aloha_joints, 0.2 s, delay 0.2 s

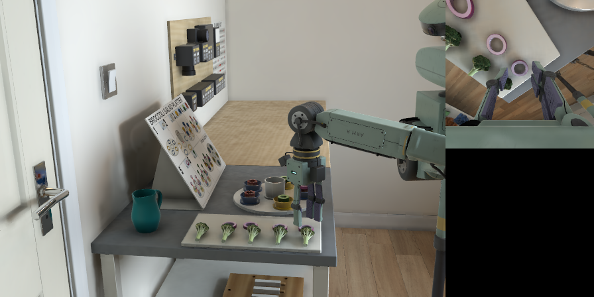R joints -94 105 71 122 67 98 16, 553 190 50, -1 0 -100, -74 -67 0, 46. Torso joints 533. Base. Camera 647 1368 545, 9 -96 -26, -100 -8 -3
[-1.646, 1.834, 1.245, 2.123, 1.171, 1.702, 0.285, 0.38, 0.533, 0.000, 0.000, 0.000]

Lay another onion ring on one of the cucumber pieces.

[-1.648, 1.839, 1.253, 2.128, 1.174, 1.692, 0.286, 0.38, 0.534, 0.000, 0.000, 0.000]
